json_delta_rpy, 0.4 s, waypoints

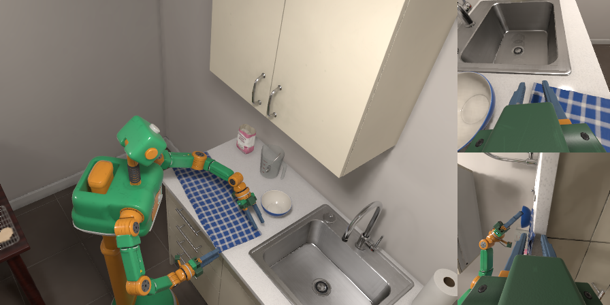R 400 -37 -1, 70 72 -1, 0 -1 -100, 30. L 565 114 63, 57 -44 -69, -60 -80 1, 36. Camera 493 -1044 1597, -6 72 -69, 99 14 7

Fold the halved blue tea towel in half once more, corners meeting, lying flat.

{"right": {"position": {"x": -0.8, "y": 0.6, "z": -0.2}, "rotation": {"roll": -0.1, "pitch": 0.0, "yaw": 0.0}}, "left": {"position": {"x": 2.5, "y": -0.4, "z": -0.9}, "rotation": {"roll": 0.2, "pitch": -0.7, "yaw": 0.1}}}
